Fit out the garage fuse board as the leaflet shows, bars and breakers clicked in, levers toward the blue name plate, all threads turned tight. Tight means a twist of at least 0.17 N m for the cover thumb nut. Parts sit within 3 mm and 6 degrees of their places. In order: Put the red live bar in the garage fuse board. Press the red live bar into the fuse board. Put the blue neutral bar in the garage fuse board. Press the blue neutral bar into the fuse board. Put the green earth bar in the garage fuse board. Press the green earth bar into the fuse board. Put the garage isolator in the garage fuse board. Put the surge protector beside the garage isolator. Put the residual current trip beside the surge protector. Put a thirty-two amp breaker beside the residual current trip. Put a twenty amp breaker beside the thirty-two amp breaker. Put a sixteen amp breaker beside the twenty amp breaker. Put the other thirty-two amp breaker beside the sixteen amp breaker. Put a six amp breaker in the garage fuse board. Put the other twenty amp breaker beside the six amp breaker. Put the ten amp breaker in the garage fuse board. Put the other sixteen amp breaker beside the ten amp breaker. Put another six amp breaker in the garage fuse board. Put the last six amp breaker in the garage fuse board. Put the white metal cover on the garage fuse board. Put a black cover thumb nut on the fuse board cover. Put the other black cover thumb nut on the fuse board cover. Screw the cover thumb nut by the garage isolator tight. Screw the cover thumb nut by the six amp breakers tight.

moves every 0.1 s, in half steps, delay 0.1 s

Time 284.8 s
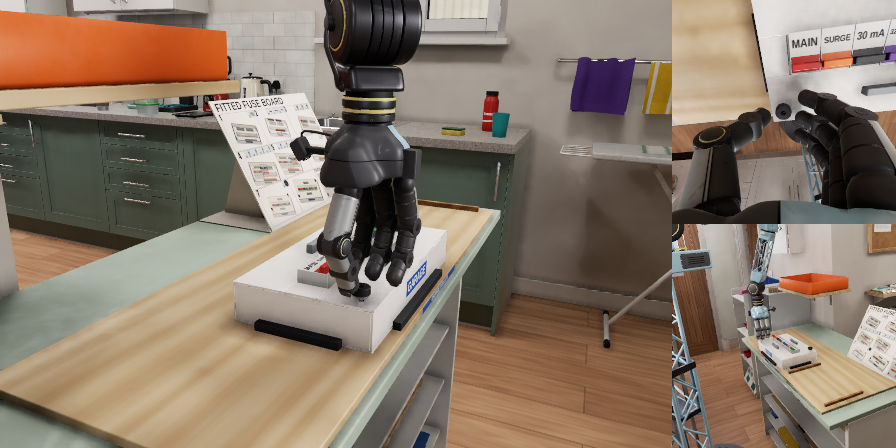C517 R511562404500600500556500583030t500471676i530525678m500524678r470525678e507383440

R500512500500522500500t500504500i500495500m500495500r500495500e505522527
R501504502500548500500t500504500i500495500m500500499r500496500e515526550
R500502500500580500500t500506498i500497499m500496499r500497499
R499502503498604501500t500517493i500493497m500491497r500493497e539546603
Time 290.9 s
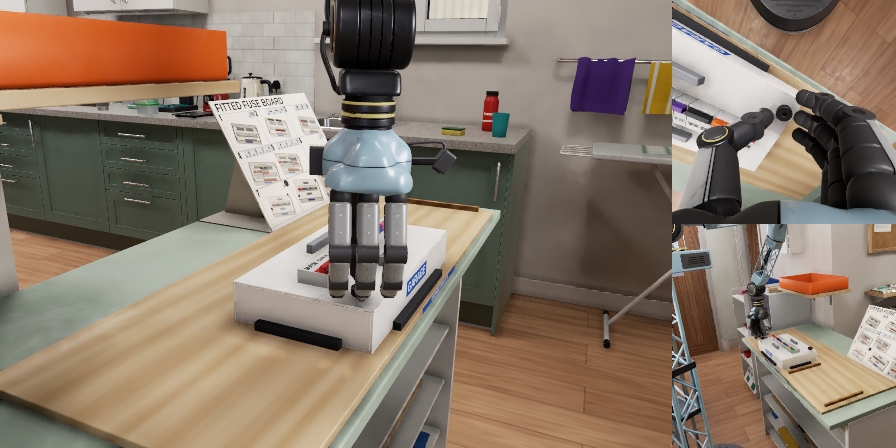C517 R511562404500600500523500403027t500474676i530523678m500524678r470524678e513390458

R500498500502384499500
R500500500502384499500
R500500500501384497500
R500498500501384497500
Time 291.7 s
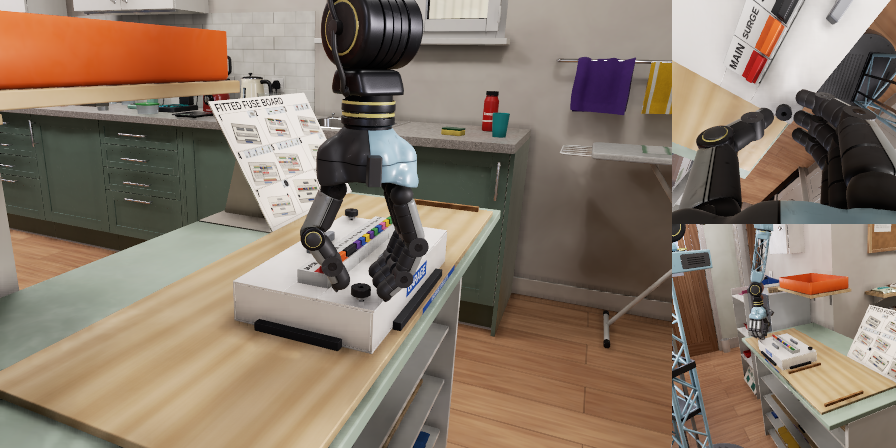C517 R511562404500600500596500527027t500474676i530524678m500524678r470524678e503378422

R501500502502468499500
R500500500
hold
hold
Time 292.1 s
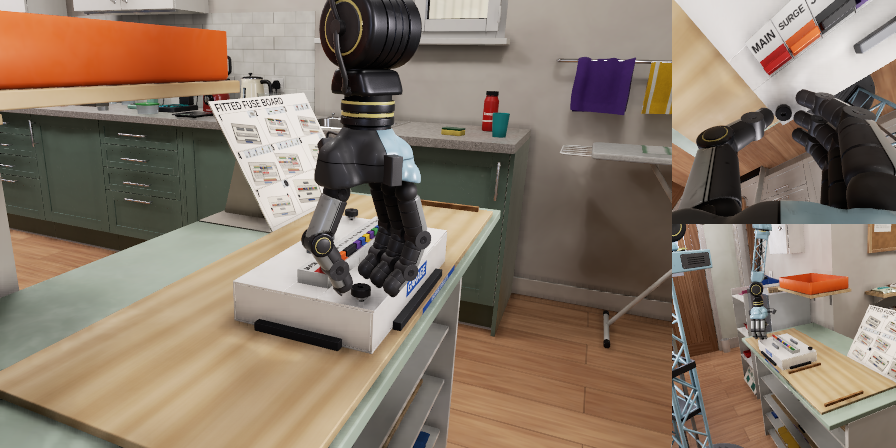C517 R511562404501600500589499546027t500474676i530524678m500524678r470524678e503378421

R499506498t500502500i500499500m500498500r500498500
R499512498t500504500i500496500m500495500r500496500
R499514498t500504500r500496500
R500512500500504500500t500504500i500496500m500496500r500496500
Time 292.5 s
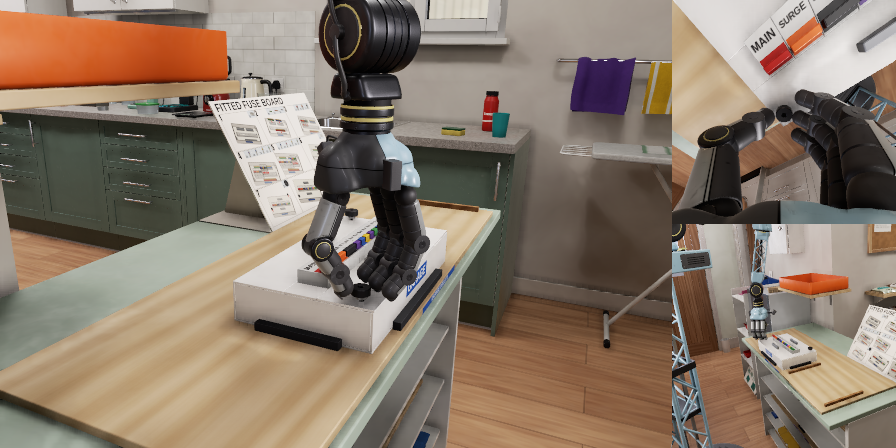C517 R511563404501600500589499546021t500476676i530521678m500521678r470521678e503380421

R498506501500524500500t500502499i500501500m500499499r500499500e501510516
R498504501500552500500t500512495i500496498m500493497r500495498e504508533
R499502503499584503500t500521490i500491496m500487495r500490496e509512560
R501502502499610503500t500523490i500489496m500485495r500489496
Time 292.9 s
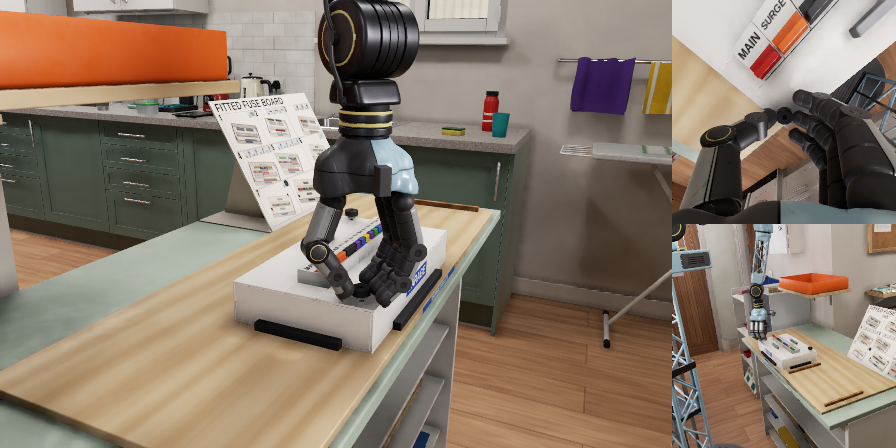C517 R511564404500600500599500515018t500481674i530516676m500521678r470515676e503381426

R504500502500622500500t500523490i500491497m500482494r500491497
R504500502500626500500m500481494
R506500501498624501500t500520492i500497500r500498500
R507500500498620501500t500516494i500501501m500483495r500501501
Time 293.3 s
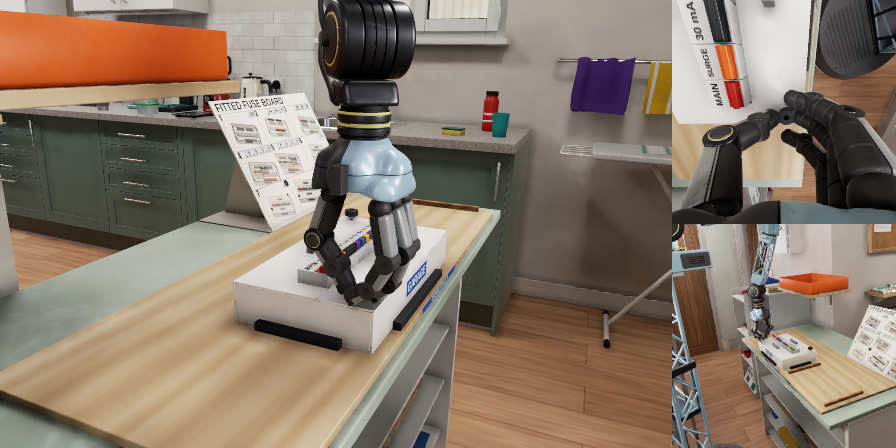C517 R510564404500600501576500435017t500482674i530508673m500522678r470507673e509387448

R507502500498618501500t500513495i500503502m500486496r500503502e552562625
R506502499498616501500t500510496i500504502m500487496r500504502
R506502499498612501500t500506498i500505502m500489497r500505502
R506502499498608501500t500504499i500505502m500490498r500505502e553568585
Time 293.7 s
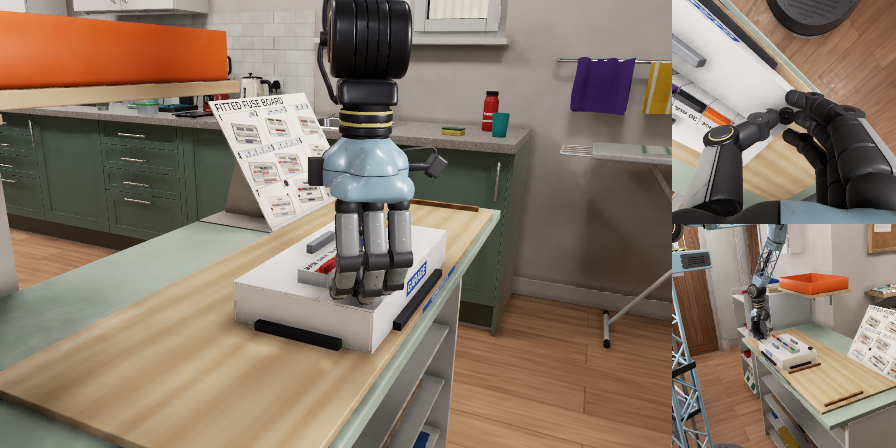C517 R511564404500600500506500400018t500482675i530511675m500523679r470511675e518399469

R503502498500606500500t500503499i500505501m500491497r500505501
R504504500500604500500t500502499i500503501m500492498e553568570
R504504500501604502500i500502501
R504504500499604503500t500504498m500490497e559576560
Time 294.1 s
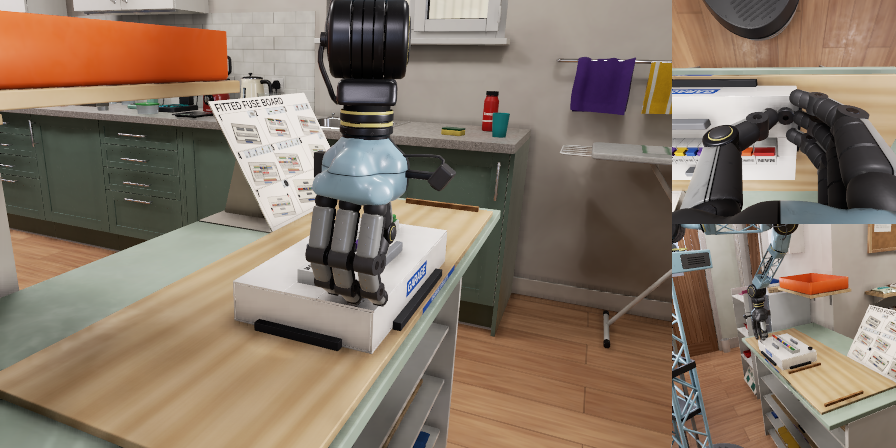C517 R511564404501600500438501421019t500480675i530516677m500522679r470515677e529412483

R503502501499604503500t500507498i500499500m500488497r500499500
R502504499498604501500t500508497i500498499m500488496e558574548
R502504499500606500500t500508497i500497499r500498499e559580541
R502504499501606502500m500487496
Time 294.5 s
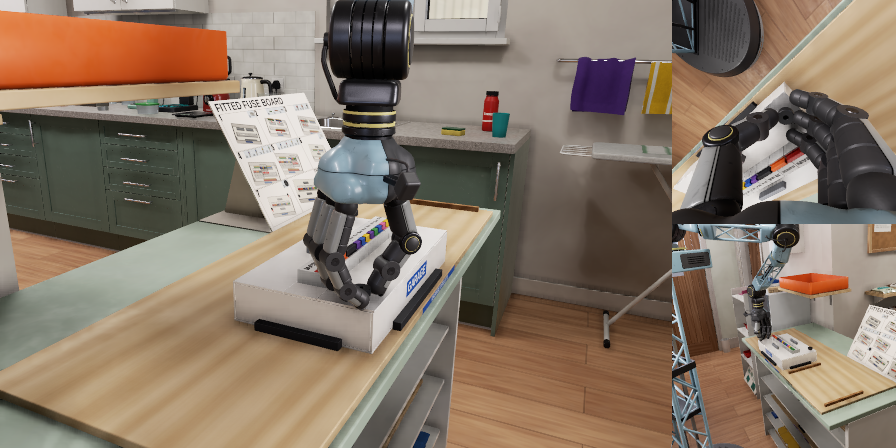C517 R512564404501600500402500482018t500481675i530515676m500522679r470514676e540426493

R502504499501604502500t500507498r500499500e558580530
R500504500501604502500
R500504500500604500500e563582522
R500504500501604502500t500506498i500501500m500489497
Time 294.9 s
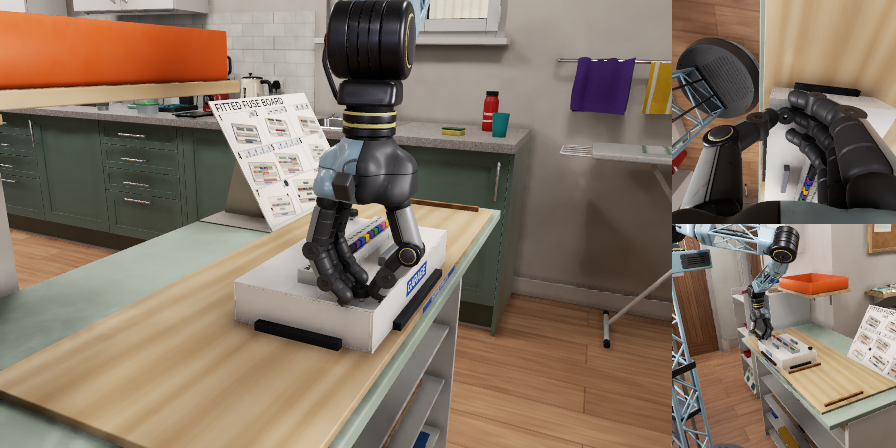C517 R511564403501600500415501552018t500481675i530513676m500522679r470514676e551441498

R501504502501600502500t500506498m500490497e549564510
R499504503501592502500t500505498r500501500e523532502
R499504503501582502500e510514501
R499504503501576502500i500501500e506512499
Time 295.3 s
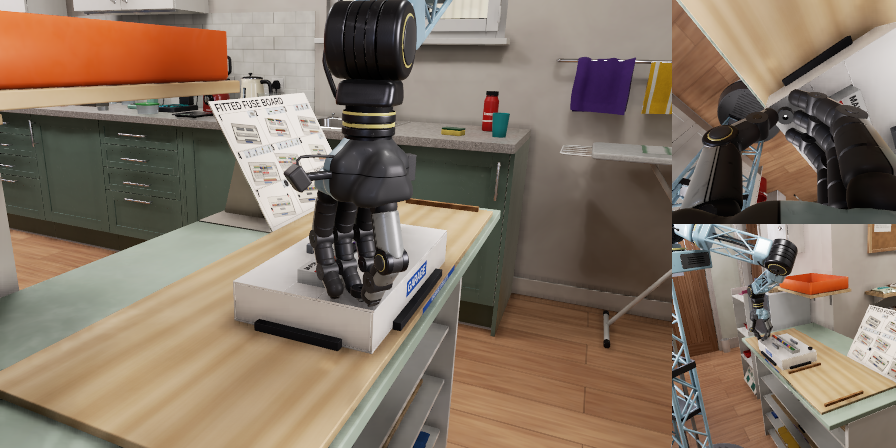C517 R511564403500600500463500593018t500480675i530514676m500521678r470514676e558449499

R499504503500570500500t500507498m500490497e507512500
R499504503500562500500t500509497i500499500m500489497r500499500e502506499
R499504503500540500500t500510497i500498500r500498500
hold
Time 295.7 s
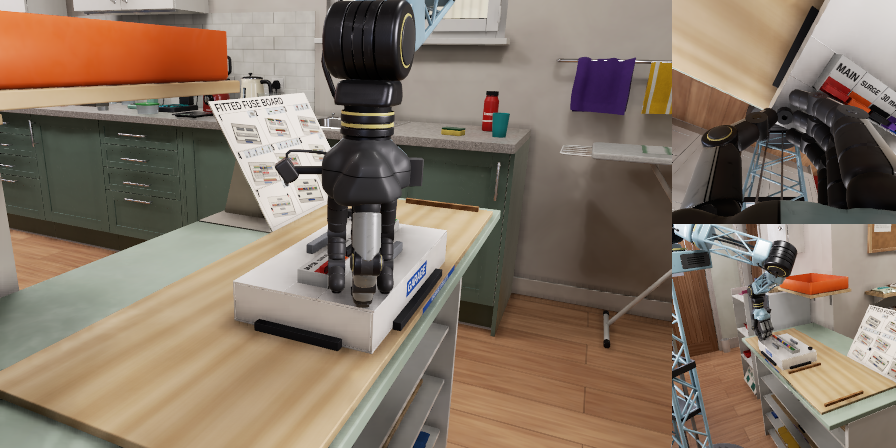C517 R511564403500600500504500600018t500479675i530514676m500521678r470514676e559451499

hold
Rt500509497
Rt500507498i500501500m500491497r500501500
R502500503503498501500t500504499m500495499
R500496504503496501500t500501500i500499500m500499500r500499500
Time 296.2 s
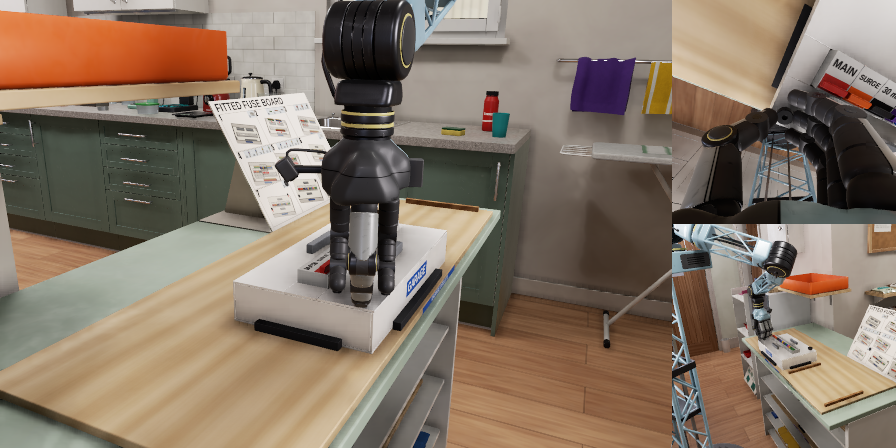C517 R511564403500600500505500600018t500479676i530514676m500521679r470513676e559451499

R500492504500484500500t500500499i500501500m500501500r500501500
R499488503500466500500t500500499
R501488502500440500500t500500499i500502500m500501500r500502500e468448498
R500492500502416499500t500499500i500502500m500502500r500502500e454436491
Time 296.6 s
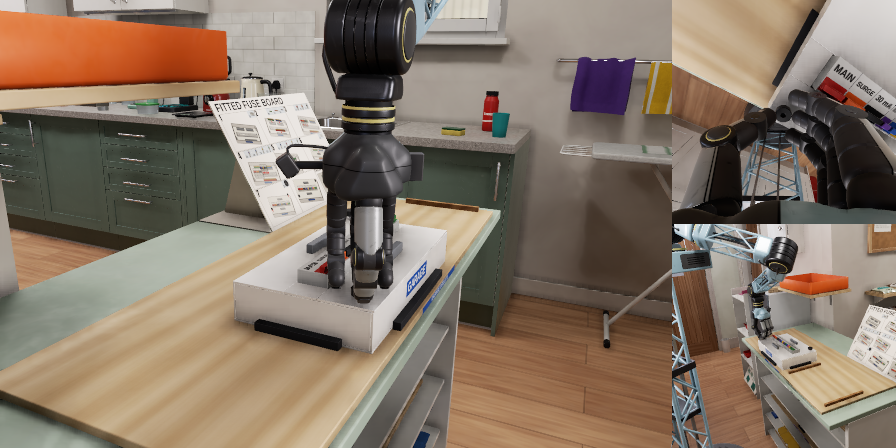C517 R511562404500600500483500599021t500478675i530514676m500522679r470514676e555444499

R500496500501402497500t500496500i500504500m500504500r500504500e446426485
R499498498499398498500i500507501m500503500r500507501
R499500498499398498500i500507501m500501499r500507501e445426476
R500500500500396500500i500505501r500506501
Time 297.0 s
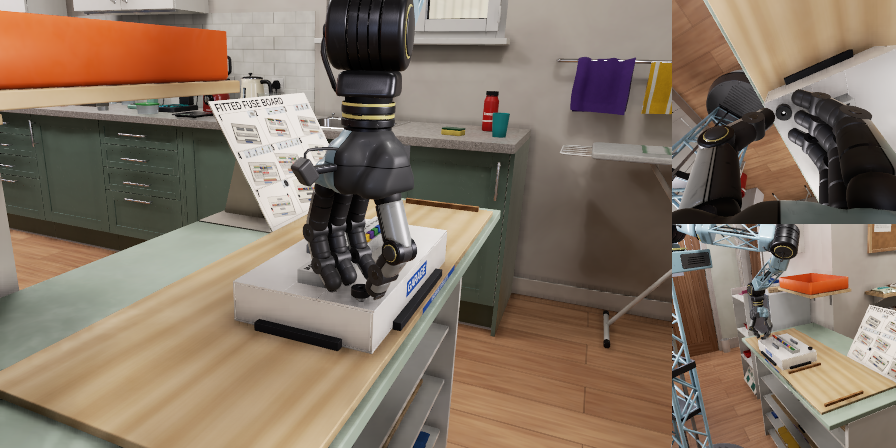C517 R511562404500600500424500565027t500474675i530521677m500525678r470520677e544430495

R500500500499396498500i500503501e448432466
R500498500501396497500i500502501r500502501
R500498500501398497500t500500501e450436458
R499498498500398500500
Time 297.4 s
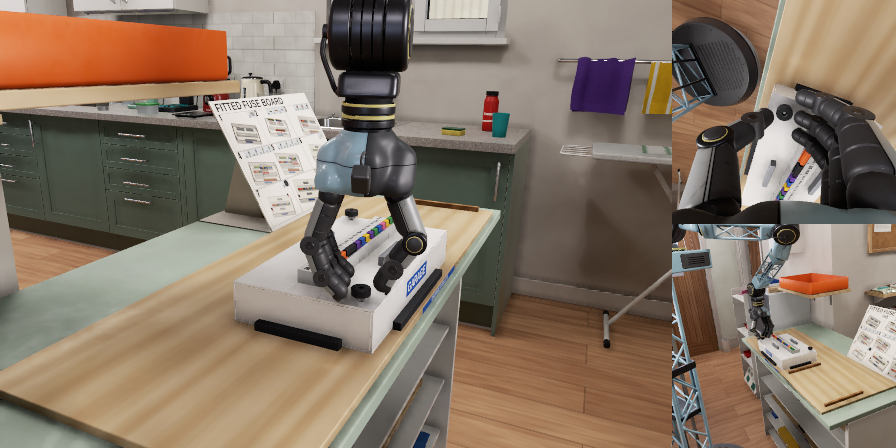C517 R511562404500600501400500498027t500474675i530523678m500524678r470524678e533416487

R499498498499398498500
R500498500501396497500e452436445
R500498500501396497500
R502500499500398500500
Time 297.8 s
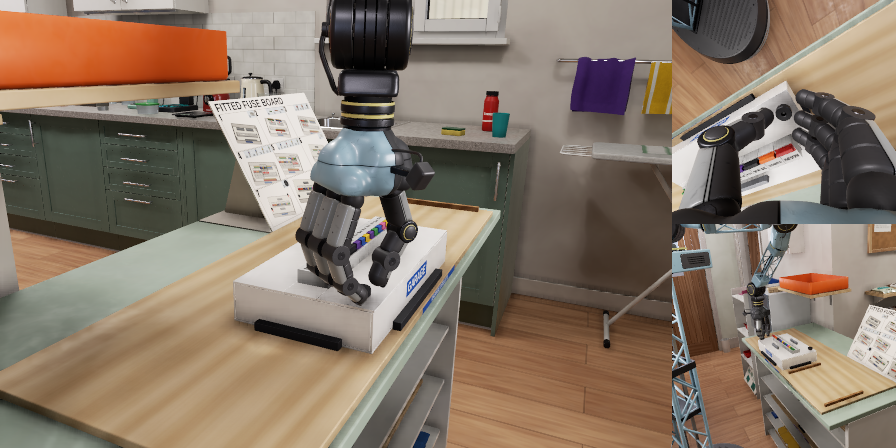C517 R511562404500600500426501432027t500474676i530524678m500524678r470524678e524404477

R500498500500396500500
R502500499502394499500
R499500498502390499500e454444411
R501500497501386497500
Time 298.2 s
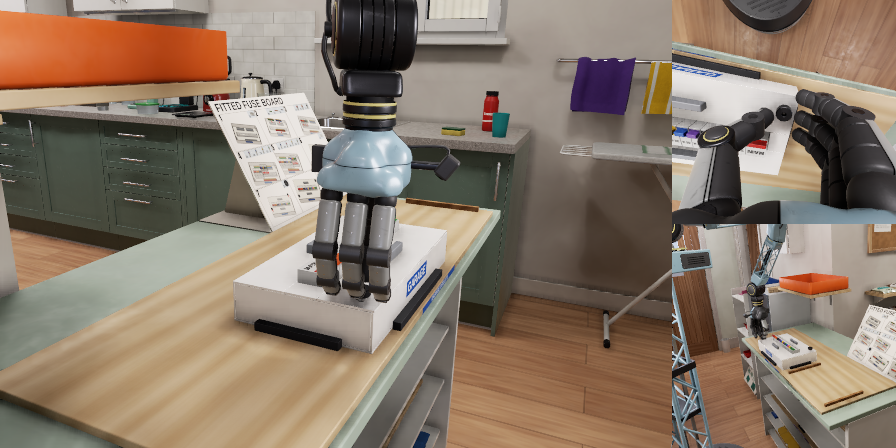C517 R511562403499600500492500400027t500474676i530524678m500524678r470524678e514392461

R500498500501384497500
R500498500502382499500
R500498500502382499500
R500500500502382499500
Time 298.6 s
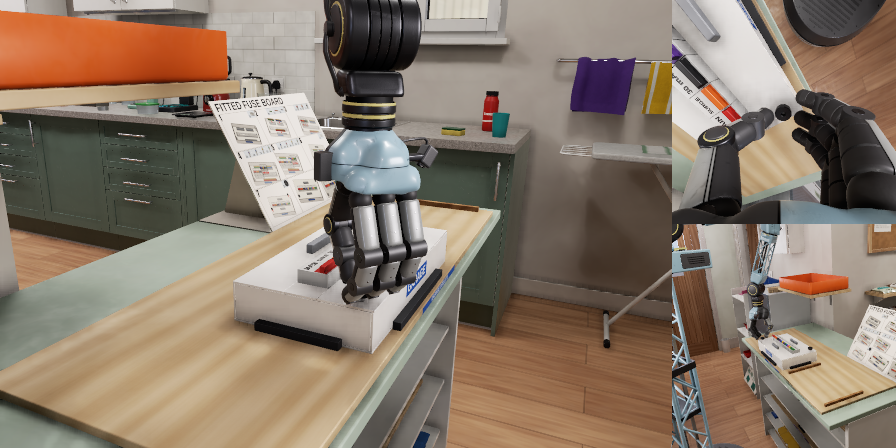C517 R511562404500600500567500426027t500474676i530524678m500524678r470524678e507382440

R500500500500382500500
R501500502502382499500
R501498502502394499500
R499498498502416499500e494492457
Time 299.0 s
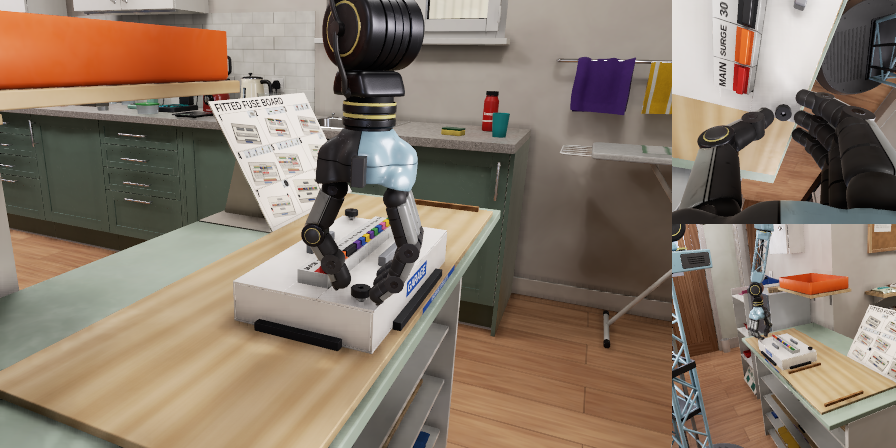C517 R511562404500600500600500498027t500474676i530524678m500524678r470524678e503378422

R500500500500448500500
R501500502500476500500
R501500502
hold
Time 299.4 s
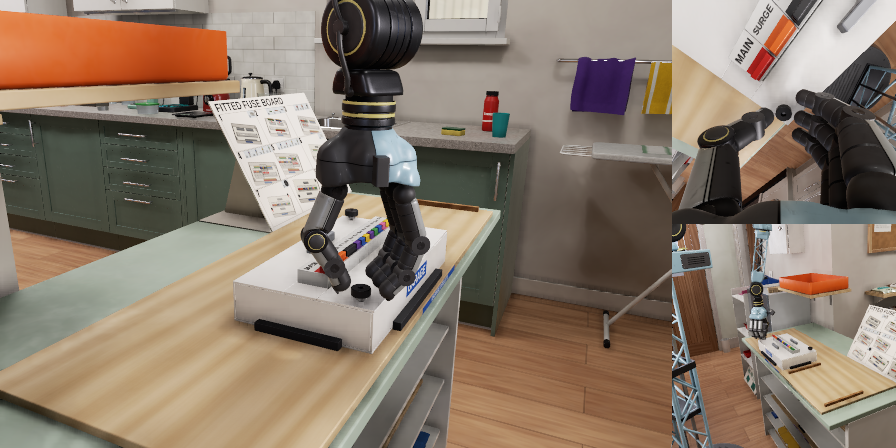C517 R511562404500600500598500522027t500474676i530524678m500524678r470524678e503378421

hold
R498506501t500503500i500498500m500499501r500498500
R498512501t500506500i500495500m500496501r500495500
R499514498m500495500r500495500
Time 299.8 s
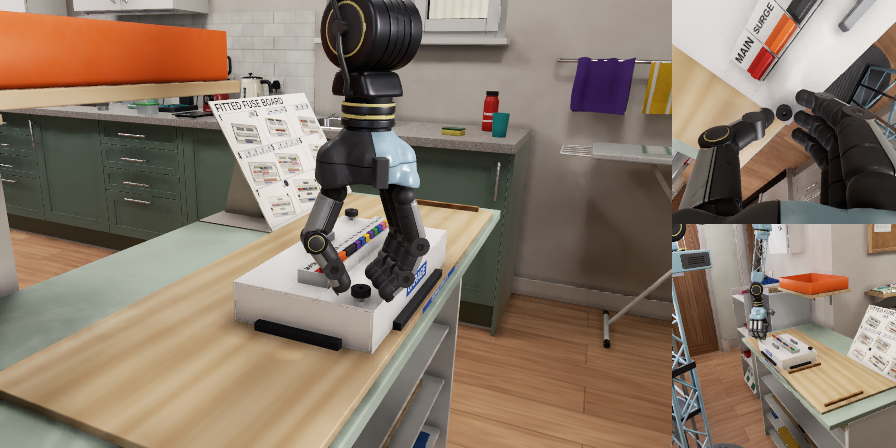C517 R511563404500600500598500522024t500476676i530522678m500523679r470522678e503379421

R499512498500504500500t500502500i500499500m500499500r500499500
R500508500500524500500t500506498i500498499m500497499r500498499
R501504502500548500500t500511495i500496498m500493497r500496498
R502502503500578500500t500514494i500494498m500492497r500494498
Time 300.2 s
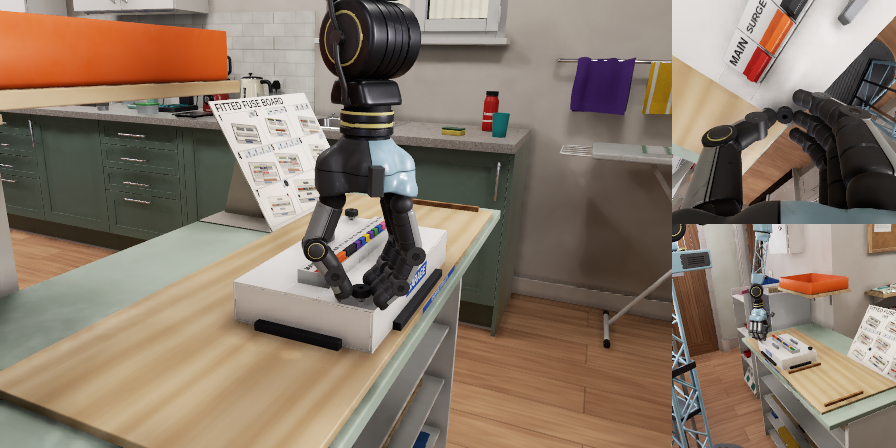C517 R511564404500600500600500506019t500479676i530518677m500522678r470518677e503381423

R502502503500602500500m500491497
R503500505500616500500t500514495i500496499m500490497r500496499
R505500504498618501500
R506500501498618501500t500514495i500497499m500489497r500497499
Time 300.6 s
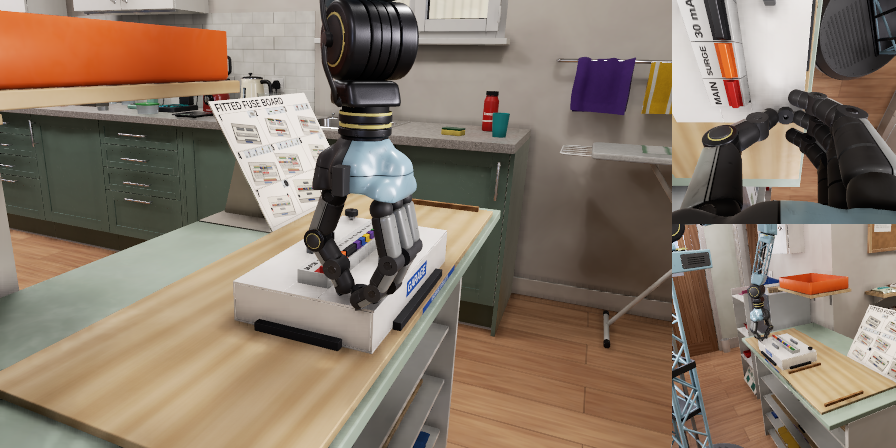C517 R510564404500600501578500437018t500481675i530513676m500522678r470513676e507385441

R507502503498618501500t500513496i500499500
R506502501500618500500t500511496m500489497r500499500
R506502499498616501500t500508497i500502501m500491498r500502501
R506502499498612501500t500506498i500503501m500492498r500503501
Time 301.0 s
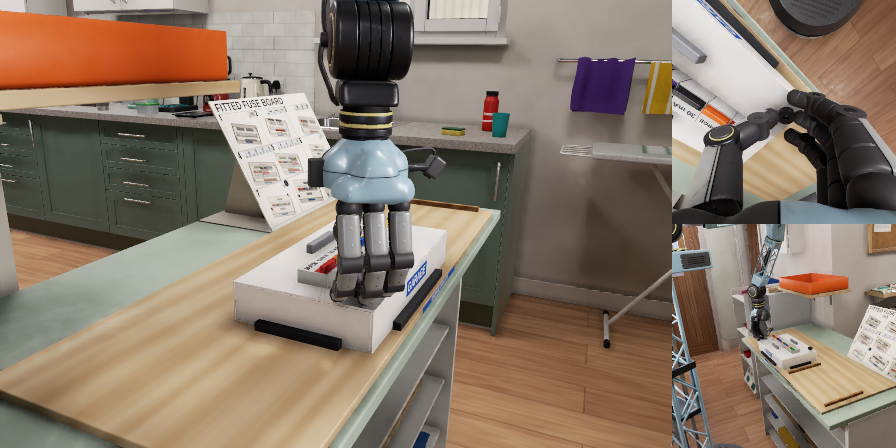C517 R511565404500600501509501400018t500481675i530512676m500523679r470512676e515396463

R506502499498608501500t500504498i500504501m500494498r500504501
R506502499498608501500t500504499
R505502497498608501500m500492498
R503502498498606501500t500506498i500499500e557572568
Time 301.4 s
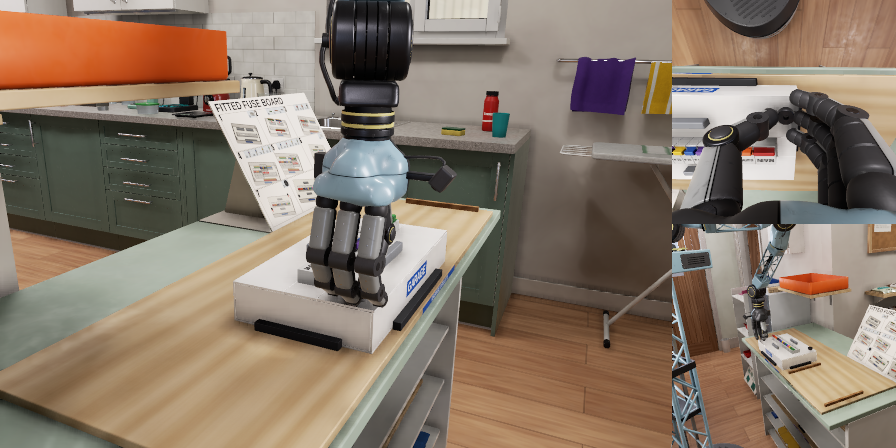C517 R511565404500600500439500421019t500480675i530516677m500523678r470515676e525407479

R502502499500604500500t500508497m500491497r500499500
R502502499500604500500e559576557
R502502499501604502500t500507498
R502502499501604502500t500506498m500491498
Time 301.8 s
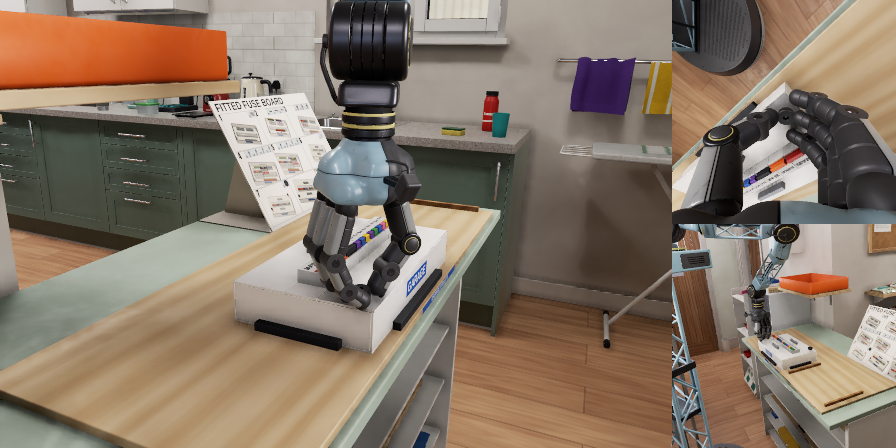C517 R512565404501600500402501481018t500481675i530515677m500523678r470515676e536421490

R502502499499602503500e556572536
R499502498499602503500t500505498m500492498e562580535
R498502501501602502500i500501500r500501500
R498502501500604500500t500504499m500493498e559578522
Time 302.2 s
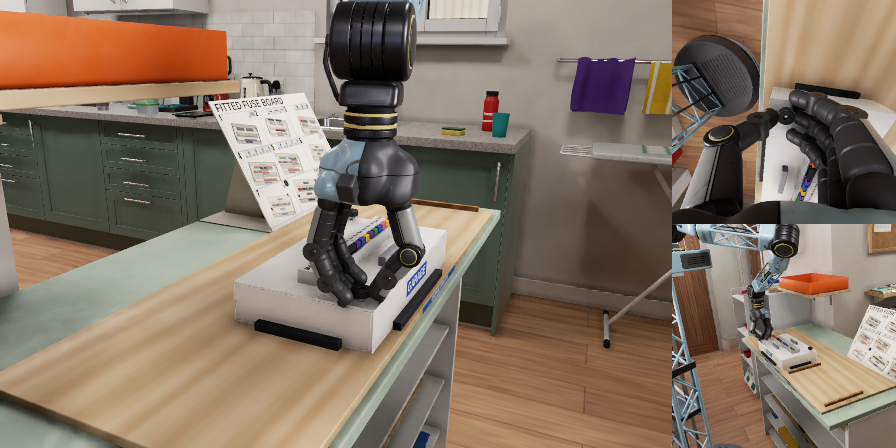C517 R512565403500600500413500549019t500481675i530515677m500523679r470515676e547436496

R498504501500600500500m500492498
R499502503501590502500t500505498e559574515
R499502503501582502500e542554507
R499504503501576502500t500506498e521528503
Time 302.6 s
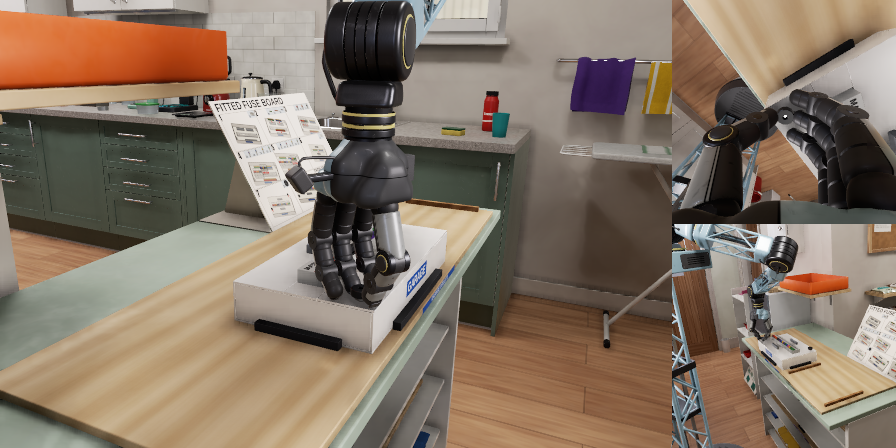C517 R511565403500600500459500591019t500480675i530516677m500522678r470515676e557449499

R499502503501570502500t500507498m500492498e507510500
R499502503500554500500i500499500r500499500e499500498
R499502503500530500500t500508497
hold
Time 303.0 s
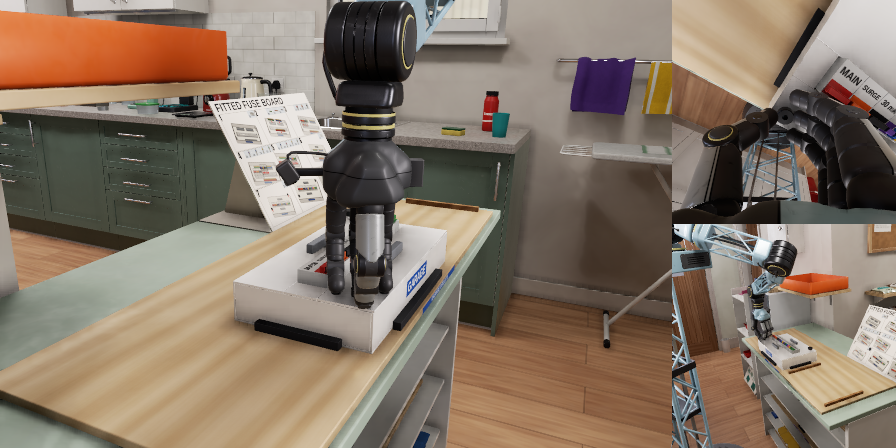C517 R511565403500600500495500600018t500480676i530515677m500521678r470515676e558450499

Rt500507498
hold
Rt500505498i500501500m500494498r500501500
R500498504t500502499i500501500m500497499r500501500
R500494504500494500500t500500499i500501500m500501500r500501500
R500488504500480500500t500500499
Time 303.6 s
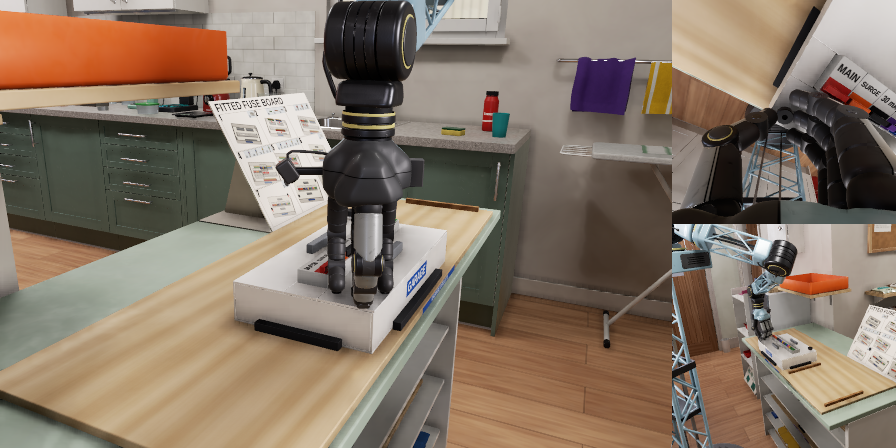C517 R511564403500600500495500600020t500478676i530515677m500522679r470515676e558449499

R499486503502460499500t500500499i500501500m500501500r500501500
R499488503502434499500m500502500e458440493
R499496498499414498500t500498500i500503500m500503500r500503500e452436487
R500498500499402498500t500496501i500506501m500503500r500506501
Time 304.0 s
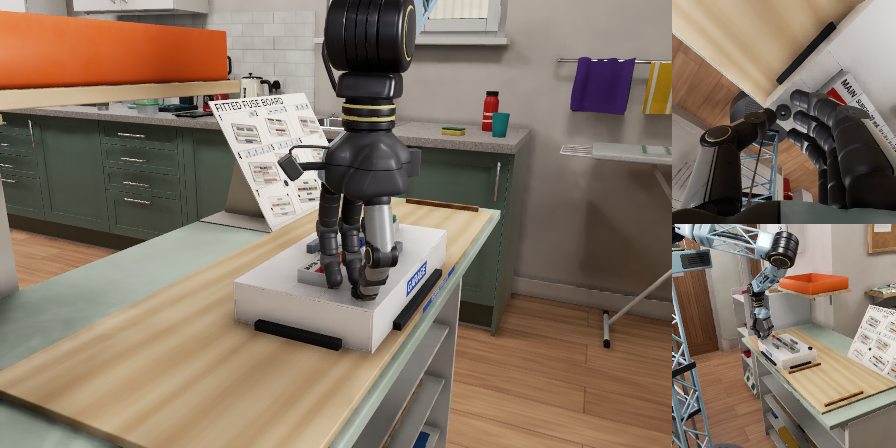C517 R511562404500600500455500589023t500478675i530517677m500524679r470517677e551439498

R500498500500400500500i500506501m500501500r500506501e445428476
R500498500500398500500i500505501r500505501
R501500497499398498500e448430469
R499498498501398497500e447430465
